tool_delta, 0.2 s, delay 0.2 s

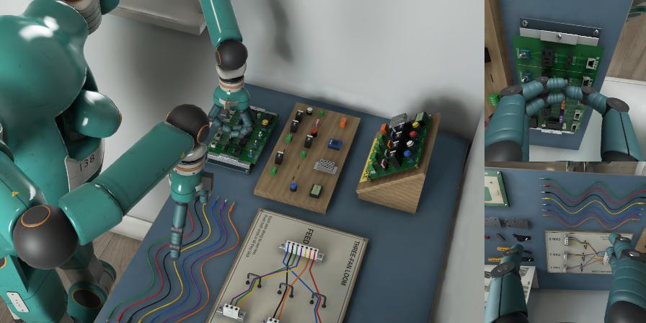R -48 1097 1016, 0 100 0, 24 0 97, 126, tips 0 -75 146, 12 74 147, -12 74 147. L 37 1313 1525, 4 100 -1, -96 4 26, 0, tips 0 8 129, 12 -8 131, -12 -8 131. Base. Camera 1357, 3 68 73, 100 -5 0

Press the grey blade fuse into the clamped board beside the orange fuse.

R500500500 L500501502517501500501t500497499i500502499m500503498 B500500500
